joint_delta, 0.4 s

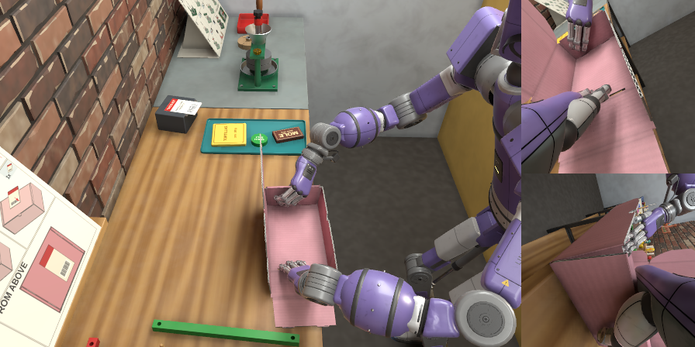R joints 44 28 -33 93 57 -45 -84, 551 -87 808, 67 2 -75, -3 100 0, 6, tips 14 35 124, 21 56 124, 3 55 125, -12 56 121. L joints 56 44 -44 81 80 -63 -57, 490 221 779, -1 8 -100, -32 94 8, 29, tips 56 -104 75, 27 -143 97, 4 -153 102, -18 -145 97. Torso joints 453. Base. Camera 566 804 1752, 4 -73 -69, -100 -5 -1

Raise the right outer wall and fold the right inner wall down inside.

R487494494476504542464494t501511497i500498499m502493497r500500500 L513492484489476484515485i500500500m502517515r500500500 T499 B500500500
